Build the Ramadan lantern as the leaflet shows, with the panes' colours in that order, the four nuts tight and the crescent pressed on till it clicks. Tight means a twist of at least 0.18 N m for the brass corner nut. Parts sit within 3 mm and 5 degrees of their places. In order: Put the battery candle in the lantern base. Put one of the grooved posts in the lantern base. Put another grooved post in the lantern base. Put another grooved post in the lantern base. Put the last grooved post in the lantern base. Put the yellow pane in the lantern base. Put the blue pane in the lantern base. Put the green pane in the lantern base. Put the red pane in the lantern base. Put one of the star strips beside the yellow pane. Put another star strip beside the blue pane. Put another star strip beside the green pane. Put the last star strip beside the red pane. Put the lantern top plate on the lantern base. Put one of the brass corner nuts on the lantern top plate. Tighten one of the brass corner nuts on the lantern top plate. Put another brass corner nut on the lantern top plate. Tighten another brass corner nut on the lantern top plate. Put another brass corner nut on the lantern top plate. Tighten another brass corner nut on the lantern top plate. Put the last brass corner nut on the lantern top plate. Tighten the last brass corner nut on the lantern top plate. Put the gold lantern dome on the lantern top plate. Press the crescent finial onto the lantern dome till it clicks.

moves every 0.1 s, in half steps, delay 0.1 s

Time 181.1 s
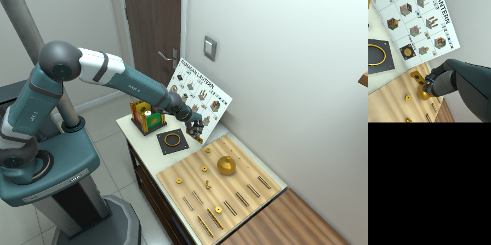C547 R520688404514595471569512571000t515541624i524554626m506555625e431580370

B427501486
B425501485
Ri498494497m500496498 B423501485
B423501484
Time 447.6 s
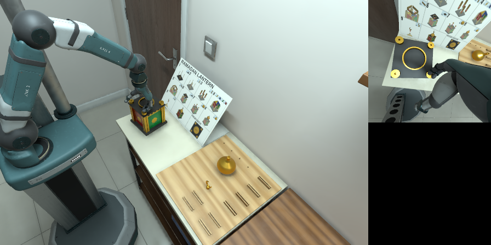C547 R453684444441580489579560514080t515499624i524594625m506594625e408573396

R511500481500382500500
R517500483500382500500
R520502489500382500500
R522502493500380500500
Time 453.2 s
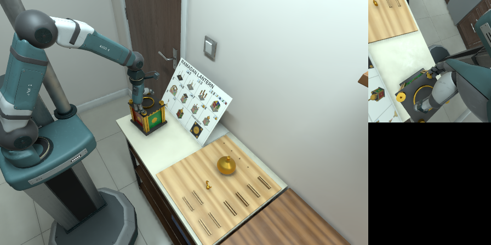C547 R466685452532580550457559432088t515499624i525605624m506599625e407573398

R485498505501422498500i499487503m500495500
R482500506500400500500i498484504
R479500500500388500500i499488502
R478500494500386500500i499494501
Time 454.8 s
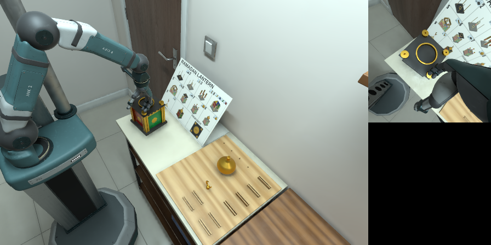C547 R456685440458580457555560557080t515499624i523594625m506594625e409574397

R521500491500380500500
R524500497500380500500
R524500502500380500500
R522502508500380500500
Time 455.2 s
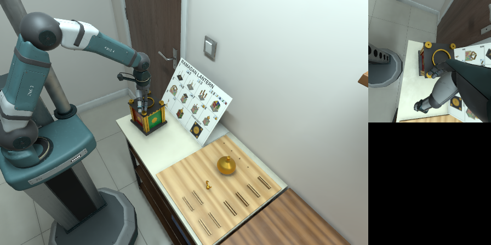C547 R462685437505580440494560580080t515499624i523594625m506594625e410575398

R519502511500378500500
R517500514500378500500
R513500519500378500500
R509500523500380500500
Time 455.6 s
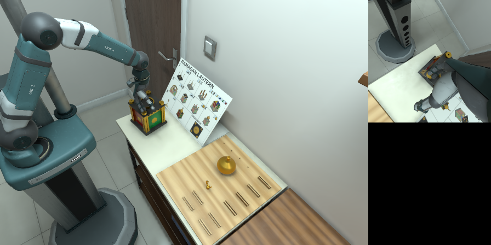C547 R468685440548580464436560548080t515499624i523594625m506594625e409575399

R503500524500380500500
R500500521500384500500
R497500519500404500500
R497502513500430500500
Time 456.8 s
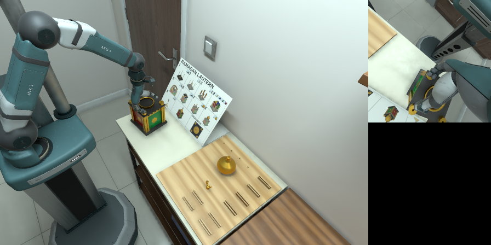C547 R468687449551581530431559458076t515499624i523589626m506591625e408575400

R508512494503550497500i501509499m500505500
R507512485501582498500i501510499m500505501
R507512480501606498500i501511499
R502512476501620498500i502512499
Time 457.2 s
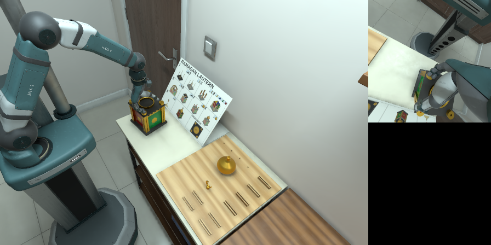C547 R469687447558580513422559482077t515499624i523589625m506592625e409575400

R497514476501624498500i502512499m501505501
R491514477501624498500i502512498
R487514478501624498500i502513498m500505501
R484514481501624498500i502514498
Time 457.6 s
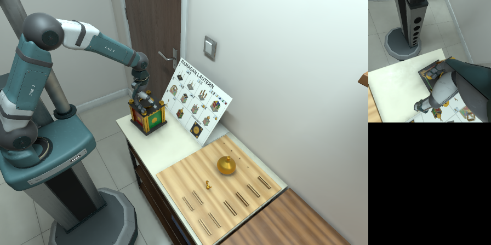C547 R467687441549580465434560546077t515499624i523590626m507593625e410576400

R482514484500624500500i502515497
R479516490500624500500m500505501
R477516496499624502500i502515496
R476516500499622502500i502516496
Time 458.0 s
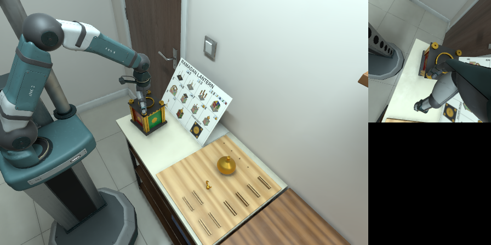C547 R462687438506580441493560580078t515499624i524591626m507593625e411576399

R478514504499622502500
R481514510497622503500i501516497
R483514514499620504500i501516497m499506500
R487514518499620504500i501517497
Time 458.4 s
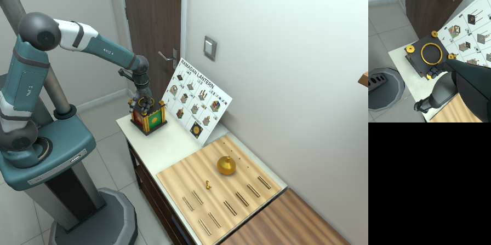C547 R456687439460581456555559559078t515499624i524592625m507593626e410575397

R490514521499620504500m499507500
R497514521499620504500
R500516521499618504500
R506516521498618506500i502518496m500506500
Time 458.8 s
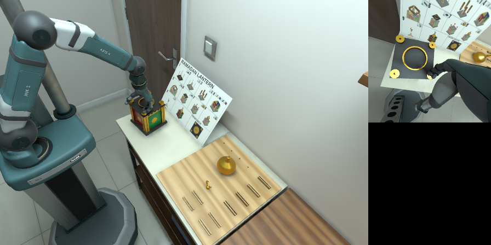C547 R453687445441581501581559501079t515499624i523592626m506594625e408573396

R509516521498618506500
R514516517499616504500
R517516514497616503500i502519495
R519516511497618503500
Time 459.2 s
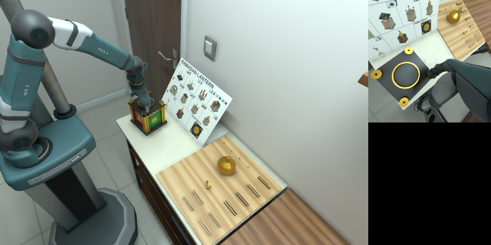C547 R456687451459580544556560443079t515499624i523592626m506594625e407573396

R520518507497618503500
R523518501499618502500
R521518497500614500500i502519495
R518518494500594500500m501504500
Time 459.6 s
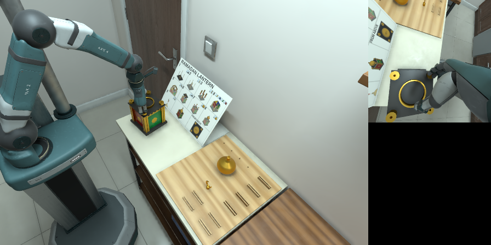C547 R462687453503580560496560420080t515499624i524593626m506595625e407573398

R512518495500572500500
R508516497500542500500i502520495m501503501
hold
hold
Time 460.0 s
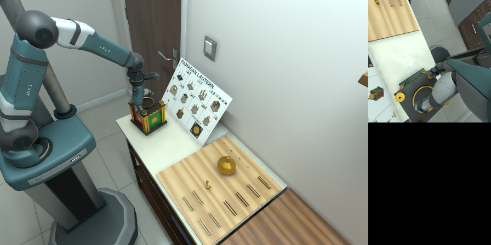C547 R466687452532580550457559432080t515499624i524593626m506595625e407574399

Ri502520494
Rt500508500i501506498m500496500
R500508500t500514500i500491500m500488500
R500500500t500513500i500487500m500488500
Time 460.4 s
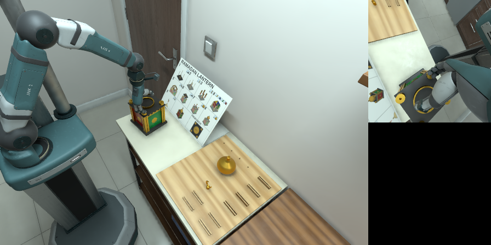C547 R466687452532581549456559432074t515503624i524592625m507593625e408574399

R502490501t500512500i500486501m500488500
R500482500503498497500t500511500i500487500m500488500
R500488494504482495500t500505500i500493500m500492500
R501498493507462492500t500503500i500498500m500498500
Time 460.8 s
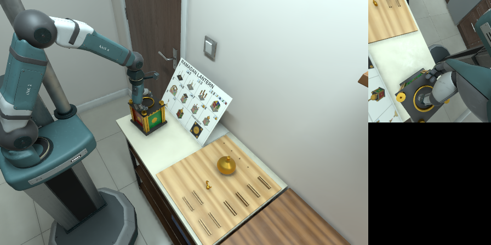C547 R466685452532580551458560433043t515519624i524576625m507576625e406573398

R502506491508438488500t500501500i500496500m500496500
R501506490507420482500t500503500
R501506490506410478500t501500500i500499500m500499500
R501506490504408474500t501508499i499496499m500496499
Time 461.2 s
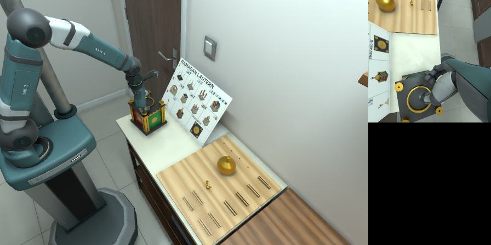C547 R465686451512575565497566425036t515521624i524571625m507572625e405571395

R501506493501408472500t500502500i500499500m500499500
R500506494496408470500t500505499i500497499m500496499
R500506494493408468500t499499500i500501500m500500501
R501506496490408465500m500501500
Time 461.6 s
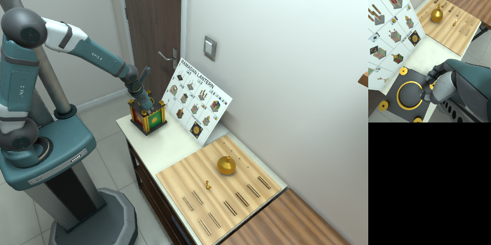C547 R464687450483576563555560443029t516525624i524569625m507570625e404570392

R497508497487406463500t499498501
R496508499486408461500
R494506500482408460500
R494504500478408458500
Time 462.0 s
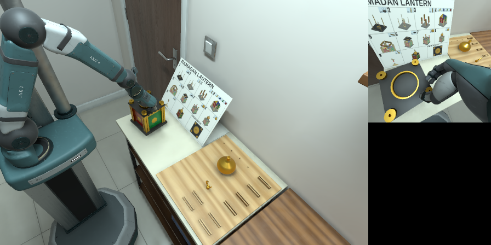C547 R463689448470587539592537489033t515523624i523571625m507571625e404569391

R490506499477408453500
R487506500475408452500
R486506501472410450500
R486506501471410448500
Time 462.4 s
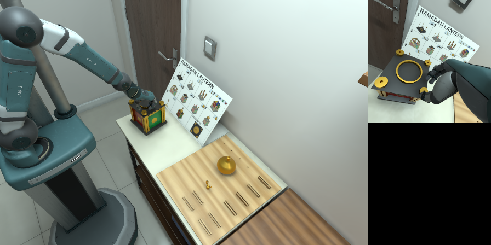C547 R462690447486599507588509546033t515523625i523571625m507571625e403569390

R483508498469412447500
R483506498468416446500
R486508498474432454500
R489510498479452466500
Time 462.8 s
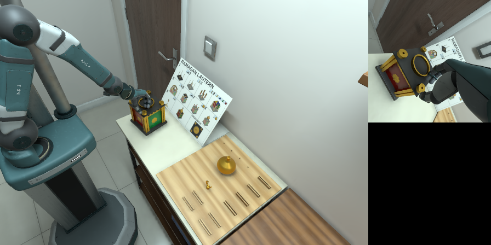C547 R461691446525596488547498588033t515523625i523571625m507571625e400568391

R493516499487474481500
R497518500495490493500
R500518500
R500516500
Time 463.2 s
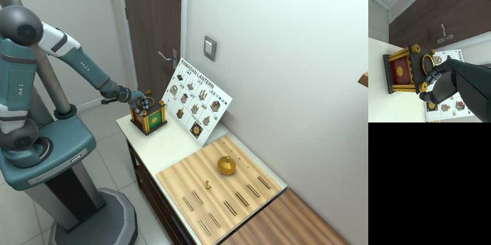C547 R460694445539591487531500595033t515523625i523571625m507571625e401569393

R500512500
R500508500
hold
Ri501501501
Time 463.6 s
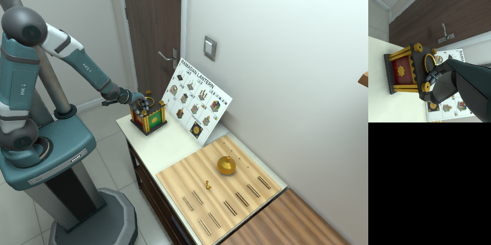C547 R461696446539591487532500595033t515523625i523570625m507571625e403570394

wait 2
Rt500506500i500496501m500496501
Ri500496500m500496500
Rt500506500i500495500m500495500
Rt501500500i500493500m500494500
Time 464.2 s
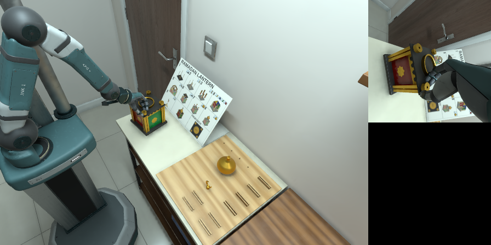C547 R460696446539591487532500595026t515527625i523568626m507568625e403570394

hold
Ri501493500m500495500
Ri501492499m500499499
Ri500492499
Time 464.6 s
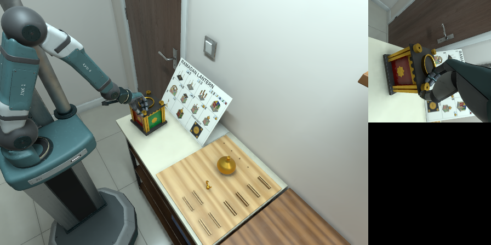C547 R461696446539591487532500595022t515526625i524562626m507563626e403570394

Rt500508498i499496498m500496498
Rt501519494i498491496m499491497
Rt502528490i497486494m499487495
Rt503529489i498485494m499487494
R500504497502504504500t502528490
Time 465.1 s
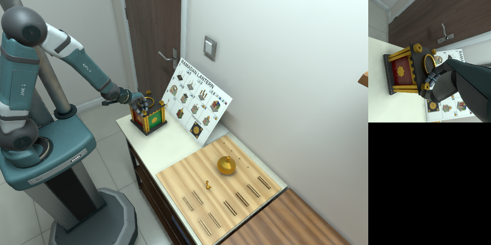C547 R461696446539591487532500595017t516529624i523560625m506561625e403570394

R503504497504512511500i498485494
R505504497507524522500
R508502497512538529500m500487495
R508502497518548534500
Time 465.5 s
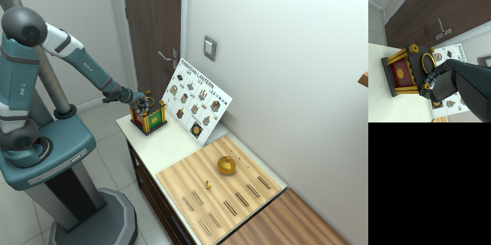C547 R461696446528595487543500590016t516530624i525559625m506561624e403570394

R508502497522552532500
R508502494526556531500i496487495m498486494
R507502492528558529500
R507502492530558526500
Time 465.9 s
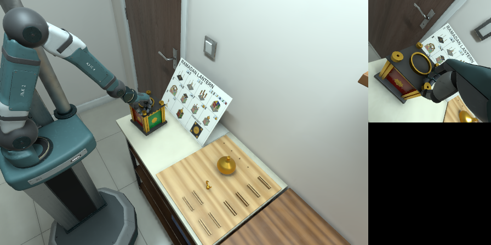C547 R461696446503600498573499569016t514530624i524558625m506562625e404570393

R506502490533556523500
R505504488535554520500t506527490i498488496m500485493
R503504487537552516500
R502504489534544513500
